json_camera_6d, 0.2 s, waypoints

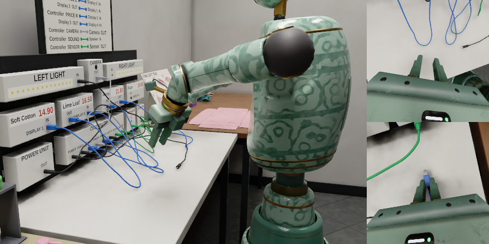R -79 43 1669, -50 80 32, 27 -21 94, 12. L -71 53 990, -36 76 54, 71 -15 69, 28. Base. Camera 425, 0 -98 -22
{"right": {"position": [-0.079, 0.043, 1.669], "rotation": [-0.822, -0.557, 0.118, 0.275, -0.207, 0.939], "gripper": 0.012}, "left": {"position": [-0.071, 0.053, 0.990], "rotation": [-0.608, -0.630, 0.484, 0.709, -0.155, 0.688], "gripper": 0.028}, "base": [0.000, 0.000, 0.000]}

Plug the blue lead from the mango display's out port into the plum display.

{"right": {"position": [-0.078, 0.019, 1.664], "rotation": [-0.818, -0.562, 0.121, 0.277, -0.202, 0.939], "gripper": 0.000}, "left": {"position": [-0.071, 0.052, 0.989], "rotation": [-0.611, -0.630, 0.479, 0.704, -0.155, 0.693], "gripper": 0.028}, "base": [0.000, 0.000, 0.000]}
